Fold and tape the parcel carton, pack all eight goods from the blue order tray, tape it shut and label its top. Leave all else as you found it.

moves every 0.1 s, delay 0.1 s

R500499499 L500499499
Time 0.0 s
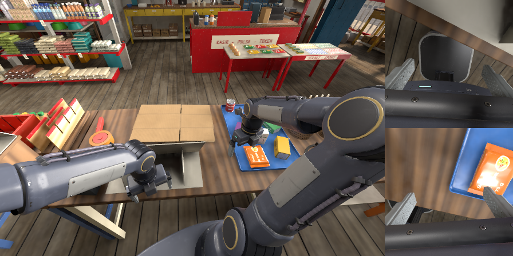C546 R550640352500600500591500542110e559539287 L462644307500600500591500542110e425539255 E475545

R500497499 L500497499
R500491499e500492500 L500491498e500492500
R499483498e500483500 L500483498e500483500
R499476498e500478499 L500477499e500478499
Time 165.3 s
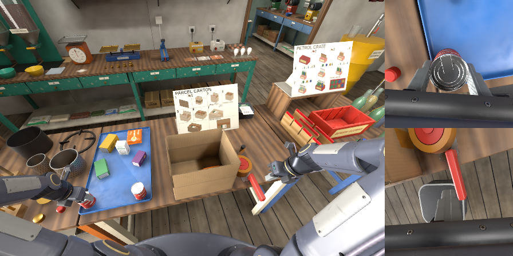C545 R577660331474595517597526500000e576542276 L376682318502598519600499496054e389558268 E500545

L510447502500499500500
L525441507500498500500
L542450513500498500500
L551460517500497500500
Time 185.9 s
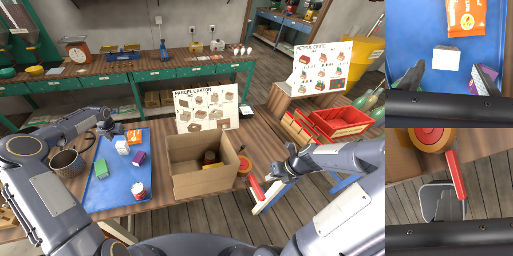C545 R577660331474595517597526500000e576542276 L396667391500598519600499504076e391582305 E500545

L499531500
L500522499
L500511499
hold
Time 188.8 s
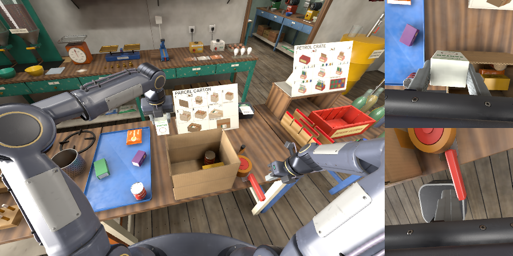C545 R577659331474595517597526500000e575542276 L467616373497598520598499517052e419553299 E500545

L567501482500497499500e533504519
L564507484500497499500e536506518
L554525489e534511520
L539544496500499500500e527516522
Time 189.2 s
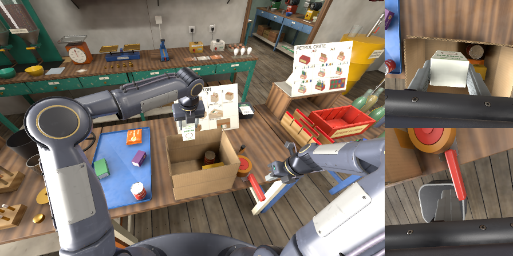C545 R577660331474595517596526500000e575542276 L495618366496598519598499521052e433554306 E500545

L518560504e515520522
L504566508e507523522
L497568507e503524521
L496568504e505525520
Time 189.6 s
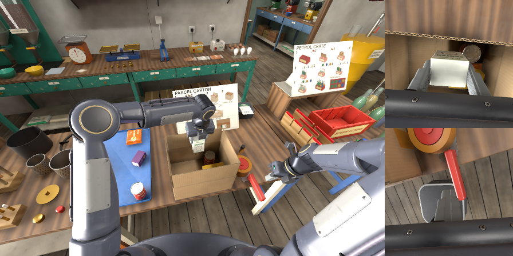C545 R577660331474595517596526500000e575542276 L503640367496598519598500522052e441562316 E500545

L497566501e507527519
L497562500e508527518
L497553499e508524515
L498538499e506519511
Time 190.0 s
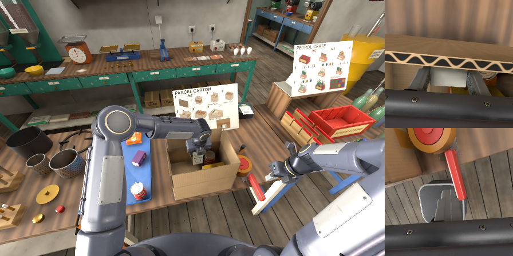C545 R577659331474595517596526500000e575542275 L502671369496598519598500522052e444574324 E500545

L499520498
hold
L499499499
hold
hold
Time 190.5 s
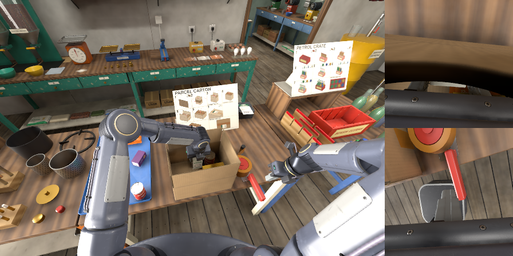C545 R577659331474595517596526500000e575542275 L502679369496598519598499522052e446579327 E500545

hold
L498498499
hold
L498499499
hold
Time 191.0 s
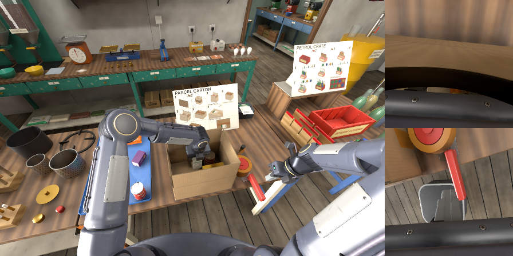C545 R577659331474595517596526500000e575542275 L502679369496598519598499522052e446578327 E500545

hold
hold
L499499499500500500513
hold
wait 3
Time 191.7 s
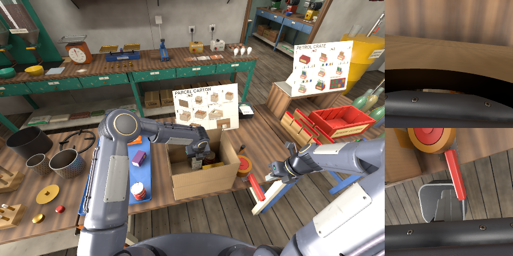C545 R577659331474595517596526500000e575542275 L502679369496598519598499522065e446579327 E500545

hold
L499485499
L499458499
L500437498
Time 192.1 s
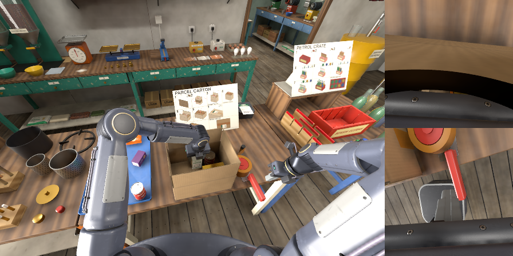C545 R577659331474595517596526500000e575542275 L502677369496598519598500522065e446577326 E500545

L500431497501500500500e489472481
L500434495e490476482
L499434495501499500500e492476480
L488441499e489479481
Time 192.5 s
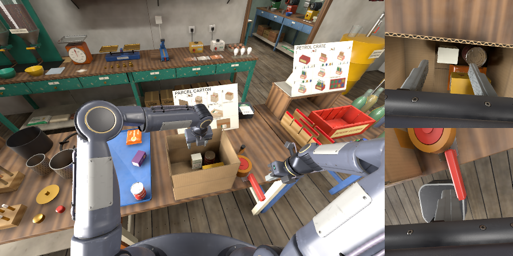C545 R577660331474595517596526500000e575542276 L502647368496598520598499522065e441565318 E500545

L470450508501500500500e480484483
L453469519501500500500e473492487
L444486527502500500500e471499492
L440497529501500501540e472504496
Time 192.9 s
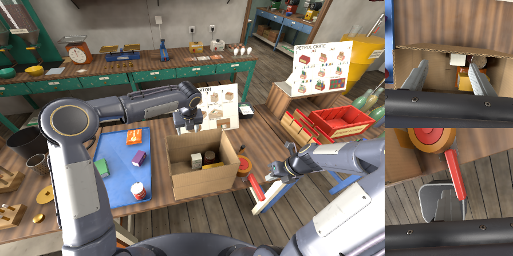C545 R577660331474595517596526500000e575542276 L488629373497597522597498522065e433558310 E500545

L439501529501500501540e474506498
L440506529502499501540e476509499
L441514529502499500540
L443522528502500500537
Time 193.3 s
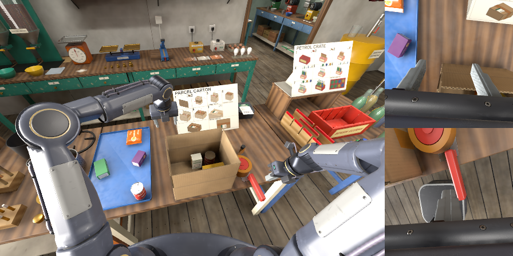C545 R577659331474595517596526500000e575542276 L463630386496597524597499523080e421560309 E500545

L447529526
L449534525502500501500
L449537525
L450537525502500501500e483530513
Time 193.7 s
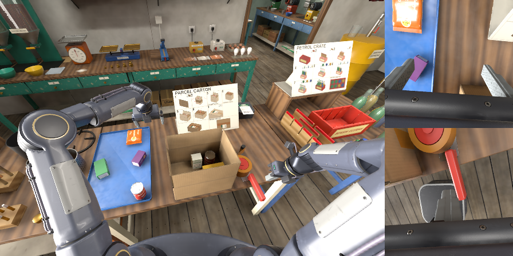C545 R577659331474595517596526500000e575542275 L443641396496597525597499522110e413568311 E500545

L450537524e483533513
L450537524502499500500e486535514
L450537525502499500500e489538513
L455534522502500501500e493538514
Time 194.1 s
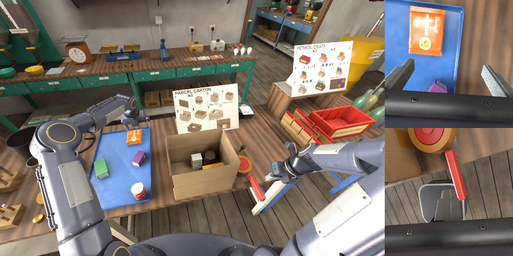C545 R577660331474595517597526500000e576542275 L419660408495596527597499523110e407581317 E500545

L463528518502500501500e496534512
L474520513
L489508506
hold
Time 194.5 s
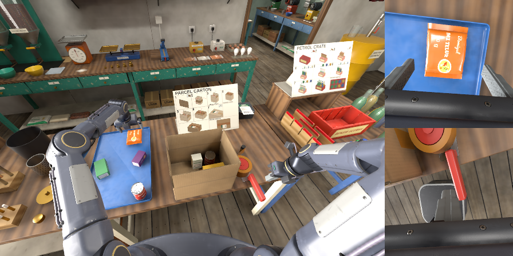C545 R577660331474595517597526500000e576542275 L405671415494596529597499523110e405595321 E500545

hold
hold
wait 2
L502499499
hold
